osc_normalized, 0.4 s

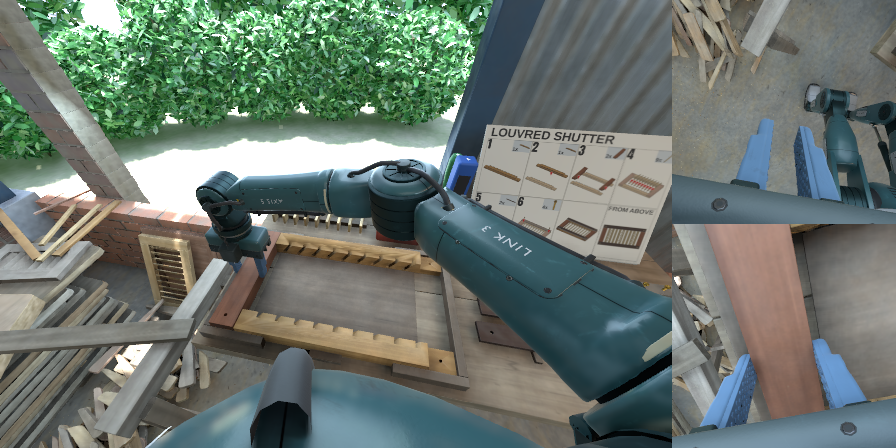R 474 129 40, -1 1 -100, -34 -94 0, 50. L 260 386 204, 0 0 -100, 0 -100 0, 20. Base. Head -9 43. Camera 111 -13 494, 72 -11 -68, -15 -99 0

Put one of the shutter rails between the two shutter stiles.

[0.004, -0.002, -0.009, -0.002, -0.003, 0.000, 0.28, 0.000, 0.000, 0.000, 0.000, 0.000, 0.000, 0.64, 0.000, 0.000, 0.000, 0.000, 0.000]
